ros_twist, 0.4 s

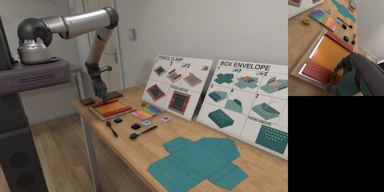R 365 213 39, 0 0 -100, -11 -99 0, 21, tips 21 22 124, 15 73 125, 7 44 66, -10 42 58, -22 40 52. Base. Camera -23 -863 419, 50 80 -32, 83 -55 -8

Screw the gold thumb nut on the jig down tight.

twist: {linear: {x: 0.001, y: 0.000, z: 0.000}, angular: {x: 0.00, y: 0.00, z: 0.41}}
gripper: {position: 0.022}
thumb: {thumb_x: -0.005, thumb_y: 0.002, thumb_z: 0.000}
index: {index_x: 0.000, index_y: -0.005, index_z: 0.000}
middle: {middle_x: 0.000, middle_y: 0.000, middle_z: 0.011}
ring: {ring_x: 0.000, ring_y: 0.001, ring_z: 0.003}
little: {little_x: 0.002, little_y: -0.002, little_z: 0.010}
cmd_vel: {linear: {x: 0.000, y: 0.000}, angular: {z: 0.000}}
